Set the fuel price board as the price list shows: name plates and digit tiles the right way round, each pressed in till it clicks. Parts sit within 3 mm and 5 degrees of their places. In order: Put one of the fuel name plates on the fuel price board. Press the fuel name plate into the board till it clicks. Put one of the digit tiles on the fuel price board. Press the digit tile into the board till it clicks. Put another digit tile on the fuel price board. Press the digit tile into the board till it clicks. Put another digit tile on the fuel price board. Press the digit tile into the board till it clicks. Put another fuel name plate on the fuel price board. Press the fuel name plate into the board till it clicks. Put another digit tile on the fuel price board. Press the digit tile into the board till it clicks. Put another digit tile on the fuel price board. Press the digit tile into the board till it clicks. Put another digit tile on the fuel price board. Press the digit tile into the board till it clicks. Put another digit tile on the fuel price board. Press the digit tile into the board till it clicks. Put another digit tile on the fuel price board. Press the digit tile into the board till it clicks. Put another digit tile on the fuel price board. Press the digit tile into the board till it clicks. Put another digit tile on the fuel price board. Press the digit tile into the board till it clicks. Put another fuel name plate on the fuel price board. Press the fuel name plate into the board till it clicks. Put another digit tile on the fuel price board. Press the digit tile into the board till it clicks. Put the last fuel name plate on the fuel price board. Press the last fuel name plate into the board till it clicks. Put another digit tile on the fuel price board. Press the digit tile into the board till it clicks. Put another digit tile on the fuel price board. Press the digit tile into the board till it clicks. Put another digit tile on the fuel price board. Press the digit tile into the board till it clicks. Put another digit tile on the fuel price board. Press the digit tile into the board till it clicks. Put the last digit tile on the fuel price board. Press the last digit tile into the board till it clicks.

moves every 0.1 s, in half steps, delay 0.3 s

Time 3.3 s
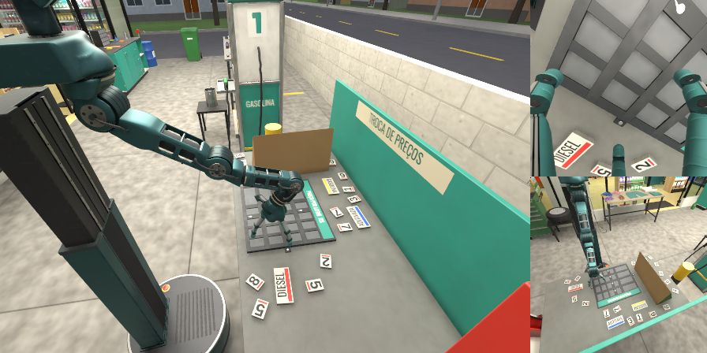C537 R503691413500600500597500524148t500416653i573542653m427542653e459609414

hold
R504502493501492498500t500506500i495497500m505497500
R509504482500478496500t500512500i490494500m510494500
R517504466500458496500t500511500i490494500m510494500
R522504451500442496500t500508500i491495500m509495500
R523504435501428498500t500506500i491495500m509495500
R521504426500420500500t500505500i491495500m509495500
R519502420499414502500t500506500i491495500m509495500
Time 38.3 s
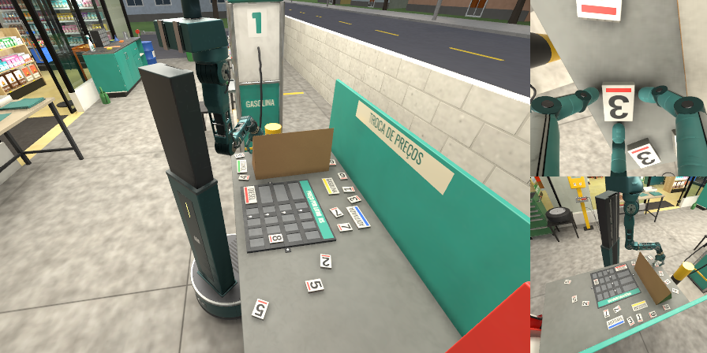C537 R481703583500600500435500424059t500463653i533519652m467519652e449646507

Rt500503500i499499500
Rt500504498i496498498m503498498
Rt500505497i492496497m507496497
R500490500t500505498
R500478500t500506499
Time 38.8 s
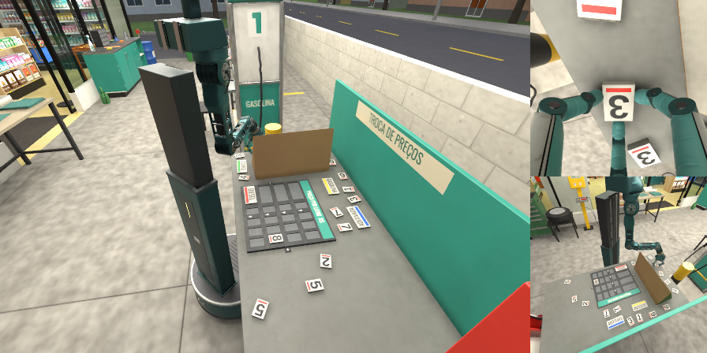C537 R481703583500600500435500424046t500469653i527516653m473515652e449646507

R501464502i493496498m506497499
R500460500
R500472500
hold
hold
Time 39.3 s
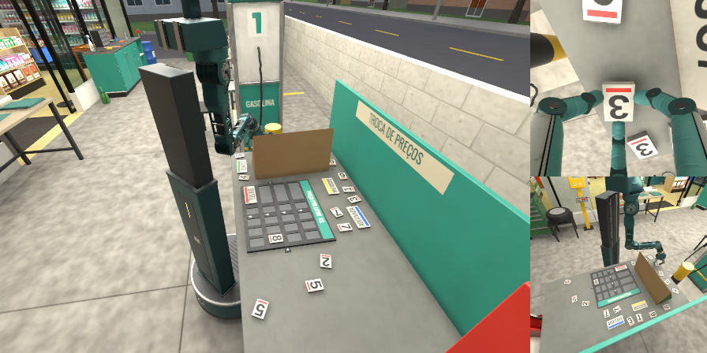C537 R481698583500600500435500424043t500470652i526515652m475515652e449646507

hold
R517490489499504498500
R535478476501510497500
R554462461503518494500
R566452450505524493500
R576440439504528491500
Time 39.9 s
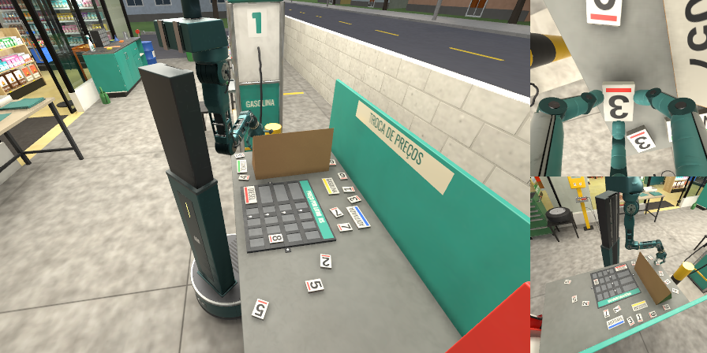C537 R482695582500600500435500424043t500470653i526515652m475515652e449646507

R580432435505530488500
R576430439503528485500
R567430447503524485500
R560432455503520485500
R555436463503518485500
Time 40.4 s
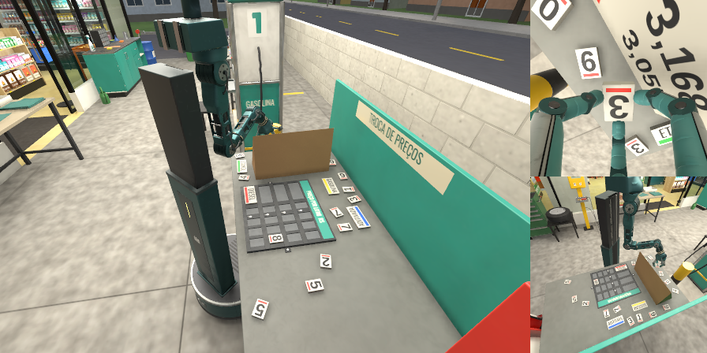C537 R499682569507600504421508440043t500470653i526515652m475515652e448646503

R552438469501516486500
R551436472503514485500
R552434474504514482500
R551434472504514482500
R551430472503514480500
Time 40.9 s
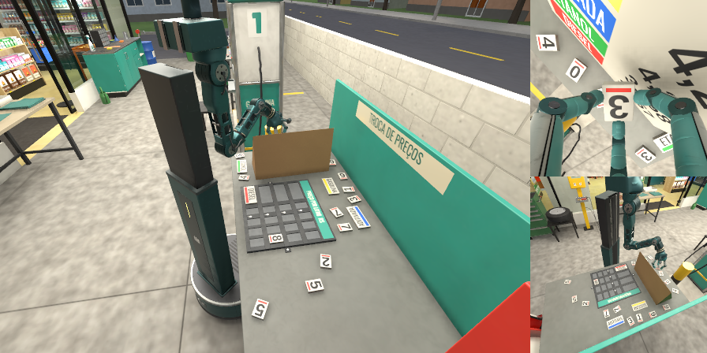C537 R515665558521598504413520455043t500470653i526515652m475515652e450646505

R552428469504516479500
R550430466505518477500
R549434461504518477500m507498498
R545442457504518479500m507498498
R539450451505520481500m507498498
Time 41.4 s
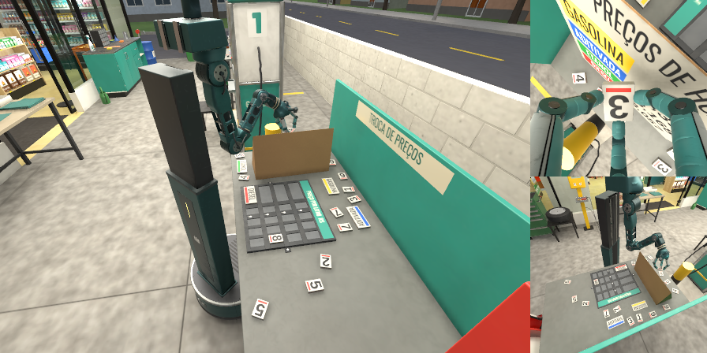C537 R528647551537593505413536467043t500470653i526515652m475515652e456645510

R534462442505524484500m507498498
R531470432506528485500m507498498
R524484420505532488500m507498498
R519500410505536493500m507498498
R508520399506544499500m507498498
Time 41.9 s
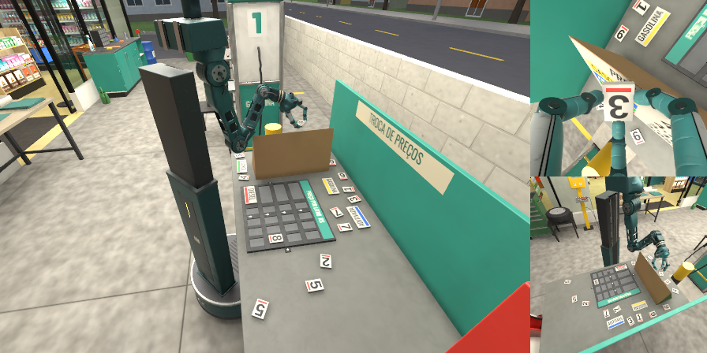C537 R540633539553585501416552485043t500470653i526515652m475515652e461644512

R497538392507550505500m507498498
R484556392509554511500m507498498
R474570400510556517500m507498498
R465580407514560522500m507498498
R455584415519564522500m507498498
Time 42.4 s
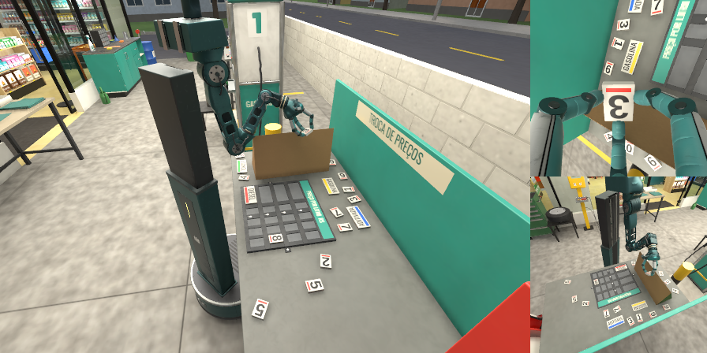C537 R543634515554583487418555517043t500470653i526515652m475515652e458645507

R447586422521566518500m507498498
R443588426521566513500m507498498
R440588428522566511500m507498498
R439588427524566510500m507498498
R440588426524568510500m507498498
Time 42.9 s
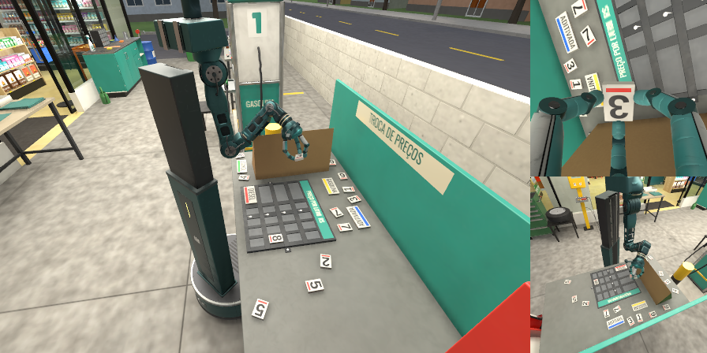C537 R533655491529593478433536565043t500470653i526515652m475515652e452646503

R440586426522570511500m507498498
R438584425519572510500m507498498
R436582426519572510500m507498498
R437572436516566507500m507498498
R443558451512554505500m507498498
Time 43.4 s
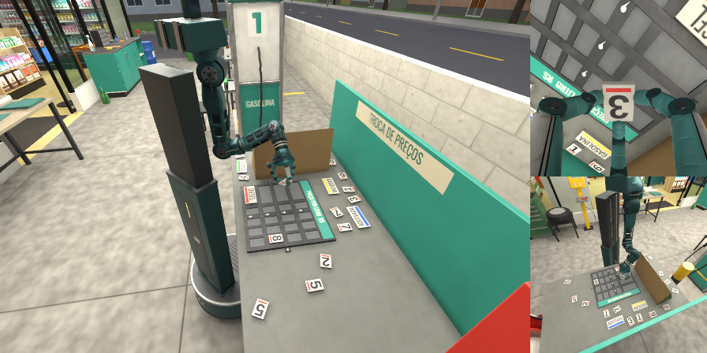C537 R517678472510599487481515597043t500470653i526515652m475515652e446646502

R457542467508538502500m507498498
R469528481505524502500m507498498
R486512492501512502500m507499498
R495504498m507499498
Rm507499498
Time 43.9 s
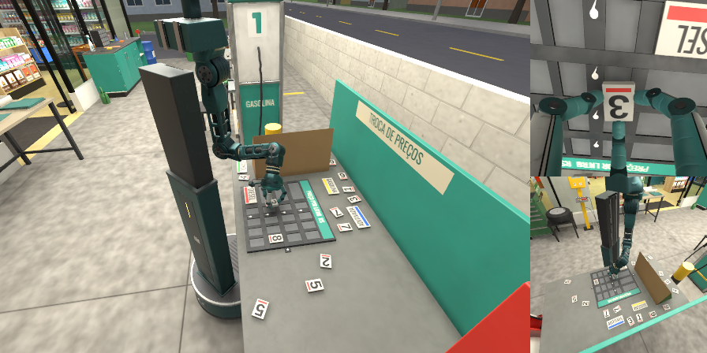C537 R502695458501600499532501595043t500470653i526515652m475515652e447646502

Rm507499498
R502500499500500500500i492496498m507499498
R500508500m507499498
R500518500m507499498
R500518500m507499498
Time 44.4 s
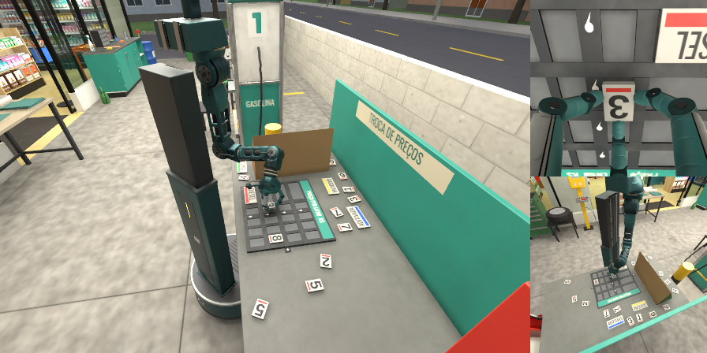C537 R500696457500600499537500593043t500470653i526515652m475515652e447646502

R500512500t500504498i494497498m505499498
R500506500500502500500t500501500i498499500m502500500
Rt500499500i501500500m499500500
Rt500499500i501501500m499501500
Rt500498500i502501500m498501500
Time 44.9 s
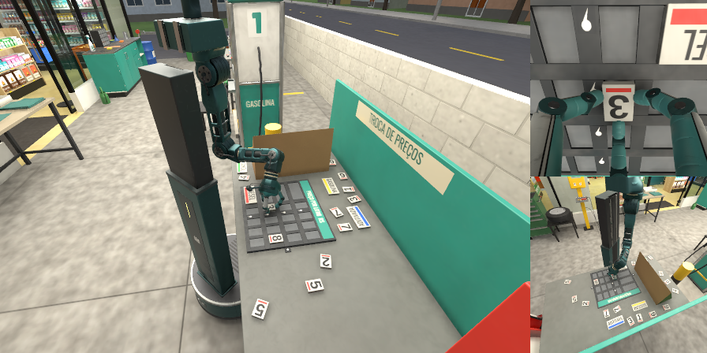C537 R500700457500600500537500593044t500469652i526515652m475515652e447646502

Rt500498500i502501500m498501500
Rt500497500i502501500m497502500
Rt500498500
hold
hold
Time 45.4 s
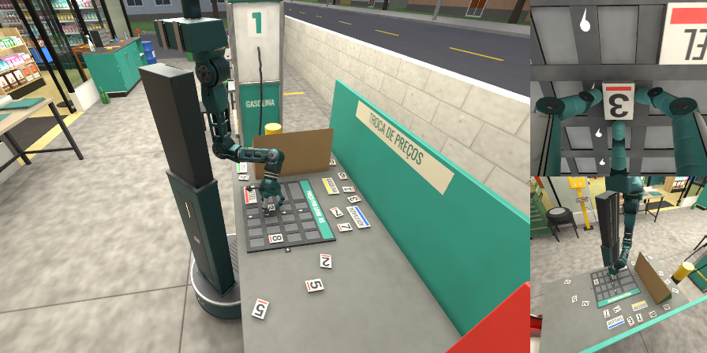C537 R500700457500600500538500593049t500466653i529517653m472516652e447646502

R500498500
R500486500
R500476500t500504499i497498499m502499500
R498480501t500509499i492495499m507496500
R497492499t500512500i489494500m510494500
Rt500511500i491495500m510494500
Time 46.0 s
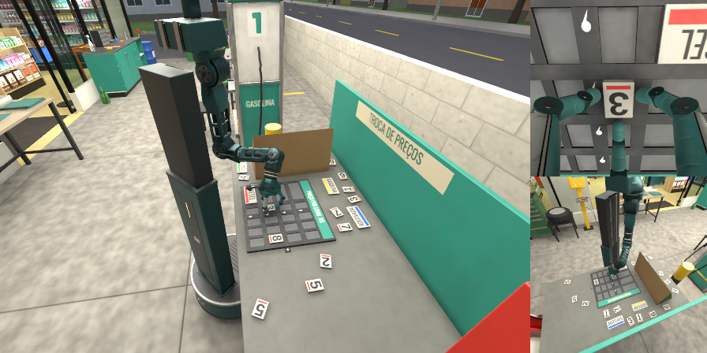C537 R500698457500600500538500593053t500465653i530517653m470517652e447646502

R497502499t500502500i496498499m504498499
R497502499t500501500i498499500m501499500
Rt500501500i499499500m501499500
Rt500505498i495497498m506497498
R500502500t500501500i499500500m500500501
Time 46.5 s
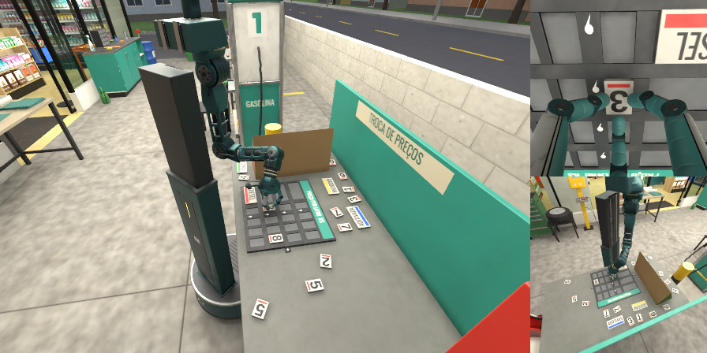C537 R499697457500600500538500593028t500477652i519511652m481511652e447646502

R500508500t500502500i496498499m503498499
R500514500t500500501i501501501m499500501
R500520500t500501500i498499500m503498499
R500524500t500499501i502501501m499501501
R500524500
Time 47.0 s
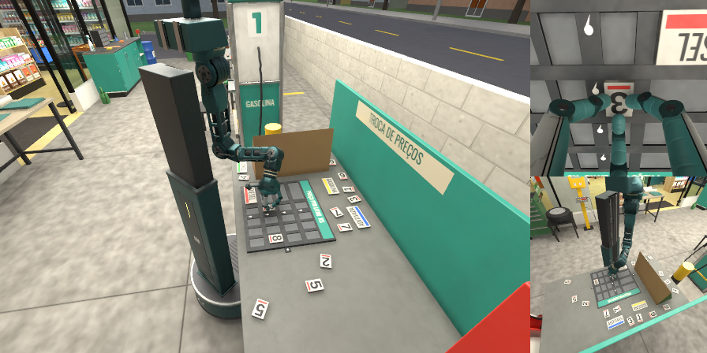C537 R499698457500600500538500593022t500480652i516509651m483510652e447646502

Ri503501502
hold
Rt500501500i500500501m501499500
R500520500t500502499i498499499m503498499
R500500500t500497500i502501500m498501500
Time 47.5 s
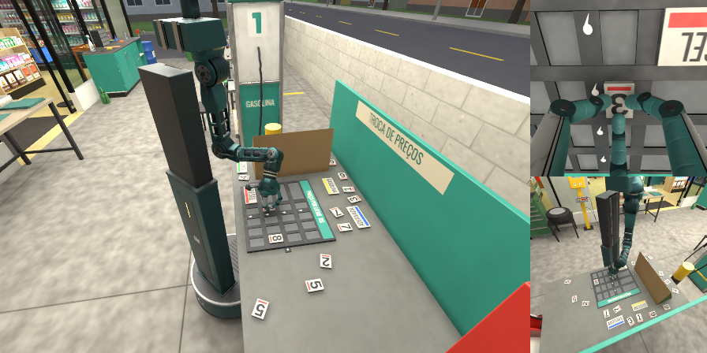C537 R499698457501600499538501593021t500481652i516509651m484509651e447646502

R504480503503500498500t500488501i511506501m490506501
R524464514505506488500t500482502i516510502m484509502
R546458529509514475500t500486501i514508501m486508501
R567452547514520463500
R579444557519526455500
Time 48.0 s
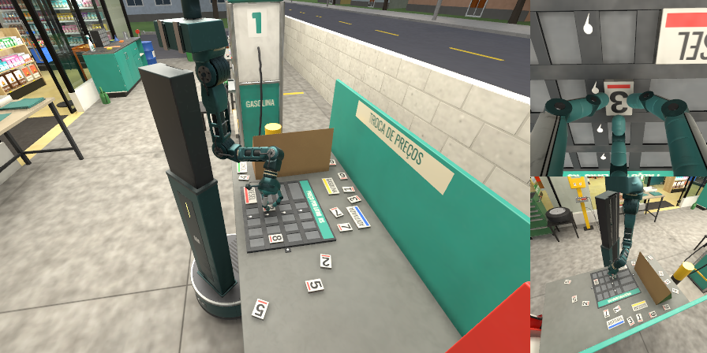C537 R500696457501600500538499592034t500473652i521512651m479512652e447646502

R587440562524528452500
R589438562528528452500
R590438564531528453500
R589436562532530455500
R588434563536530457500
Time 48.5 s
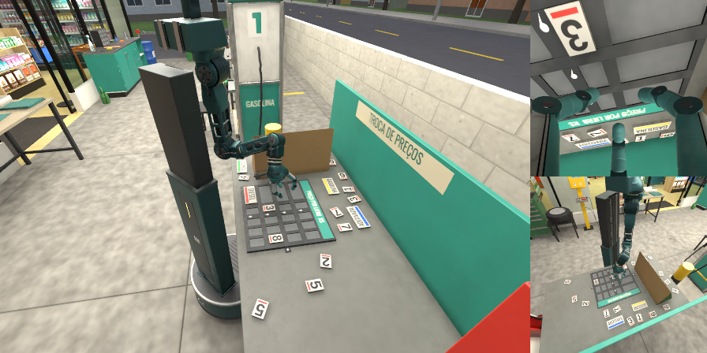C537 R520683470537592510551471581058t500463653i532519652m468519652e449646501

R586430564537530459500
R584430565540530464500
R582428566544530469500
R581426567549530473500
R577426569551530476500
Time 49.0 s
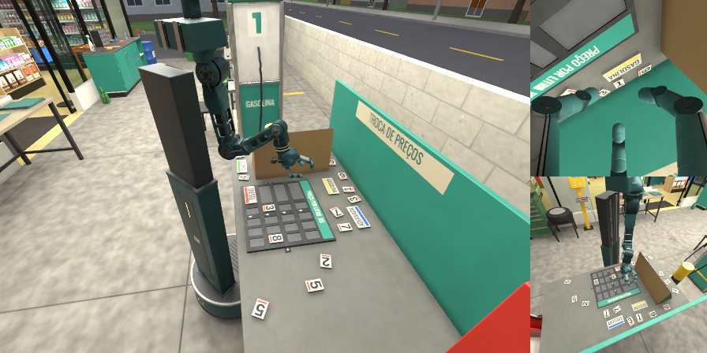C537 R543665487571568519551432553058t500463653i532519652m468519652e454646500

R574426571553528484500
R569428571554528491500
R563432568554526498500
R556440567554524502500
R550444573554524511500
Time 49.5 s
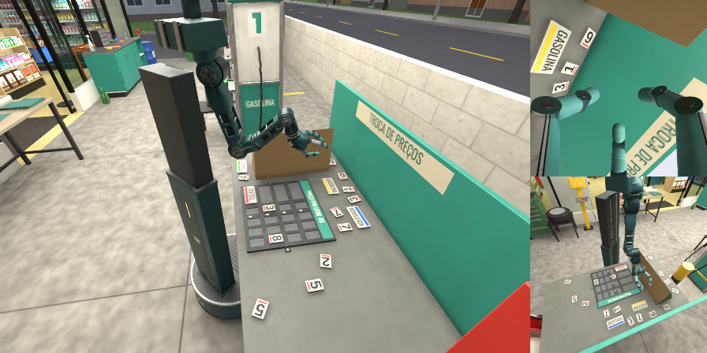C537 R563646504588543520543410505058t500463653i532519652m468519652e465644499

R543450577555524517500
R535460575548522521500
R526472568541518525500
R518482570534518529500
R512490576531518535500
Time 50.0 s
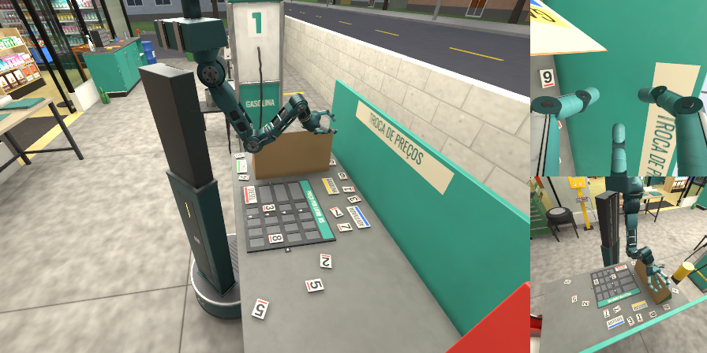C537 R576631523589541519545423454058t500463653i532519652m468519652e482639502

R507500578526516538500
R501510575520516539500
R492520568514514538500
R487526560509514536500
R483532555503512535500
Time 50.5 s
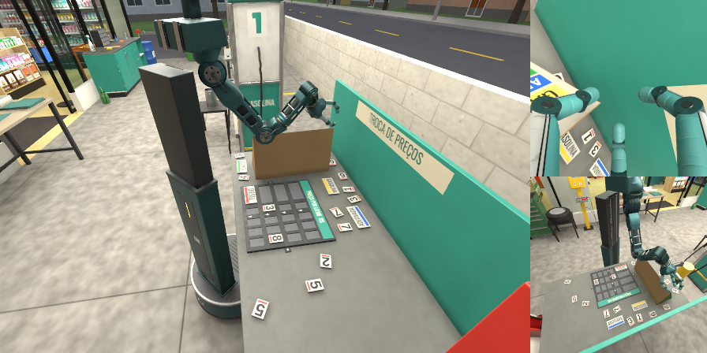C537 R580629541577560519553454429058t500463653i532519652m468519652e495631509

R477540554501512534500
R474546551499512535500
R470552549496512534500
R469556547494510531500
R464560543493510529500
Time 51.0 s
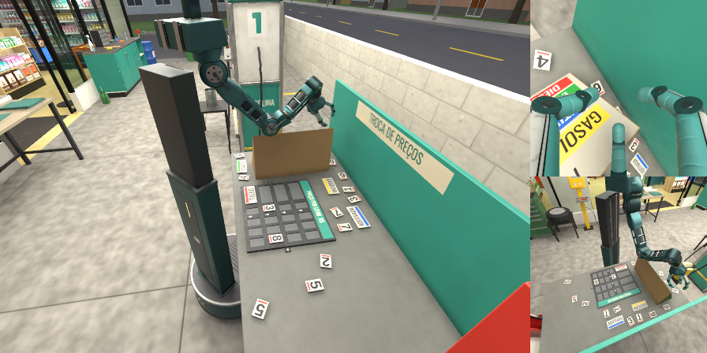C537 R575638556557581514555475420058t500463653i532519652m468519652e501625518

R462562539494510526500
R462564539496510525500
R461566537495510523500
R460566536496510521500
R459566534497508520500
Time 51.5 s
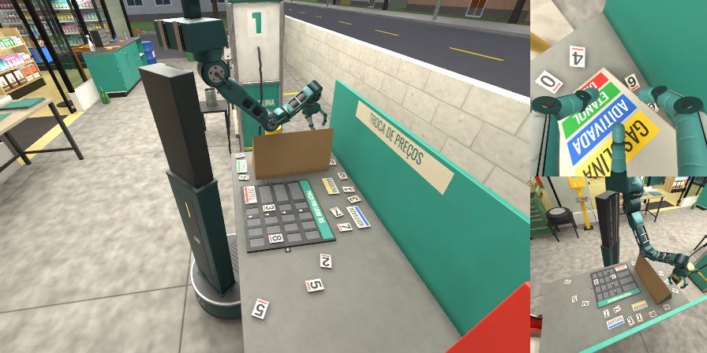C537 R566654567534594505552485416058t500463653i532519652m468519652e500623525

R460566531498508517500
R460564531500510516500
R459562529502510515500
R460560527501510513500
R462558526502510512500
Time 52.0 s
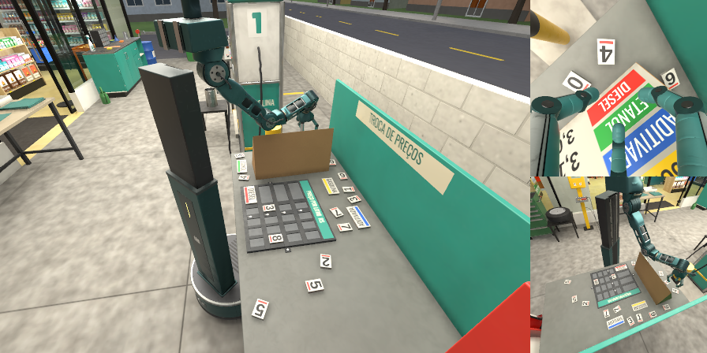C537 R555671576517599499547491412058t500463653i532519652m468519652e497624529

R463558525501510511500
R463554520501510511500
R467548518502508508500
R471538514504508507500
R480528509503506505500
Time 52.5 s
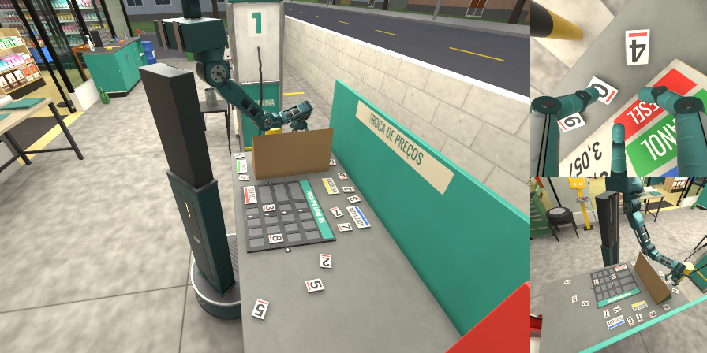C537 R545686583505600499540497408058t500463653i532519652m468519652e494626532

R487518505499504503500
R495508503500502500500
hold
hold
hold
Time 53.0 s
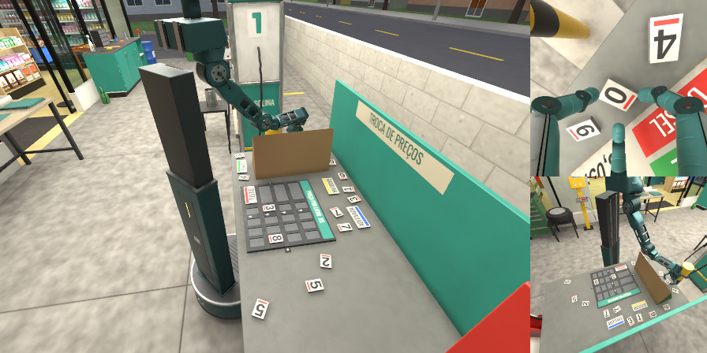C537 R539694586500600499535499406058t500463653i532519652m468519652e491627532

R496522500
R492544502
R495546503
R499532503
R501516502
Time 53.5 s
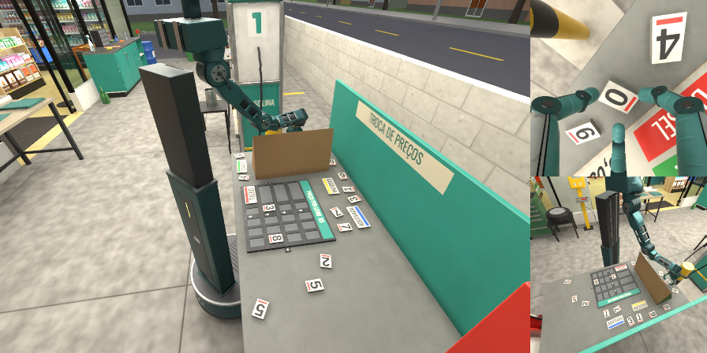C537 R539697586500600500534500406058t500463653i532519652m468519652e491627532

hold
hold
Rt500503500i498499500m502499500
Rt500506500i493496500m504498500
Ri492495500m504498500
Rt500506500i496498500m504498500
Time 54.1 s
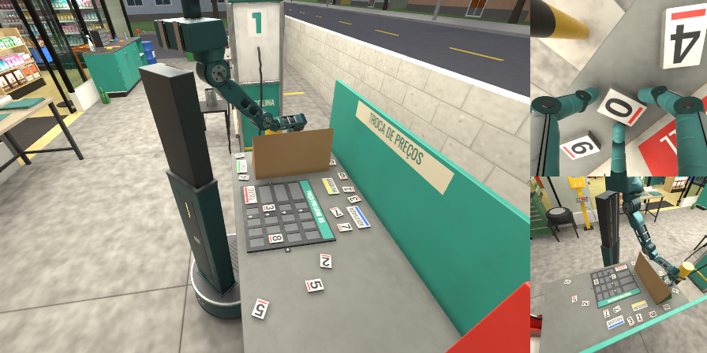C537 R538703586500600500534500406058t500463653i532519652m468519652e492626533

Rt500505500i497498500m504498500
Rt500502499m502499499
Rt500504498i493496498m506496498
Rt500505498i492495497m507496497
R500498500t500506498m508496498
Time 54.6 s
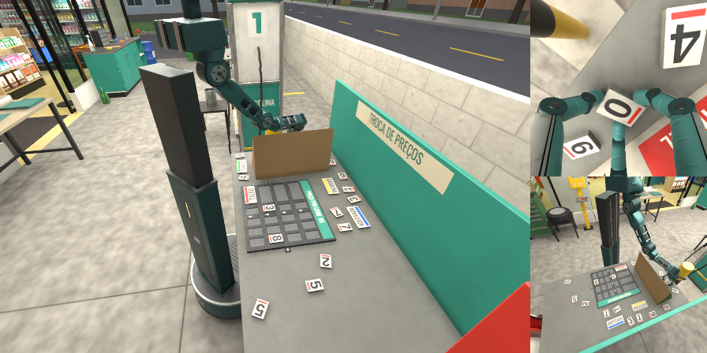C537 R538703586500600500534500406046t500470653i526515652m472516653e492626533

R500490500
R500478500
R500466500
R500460500t500505499
R500472500
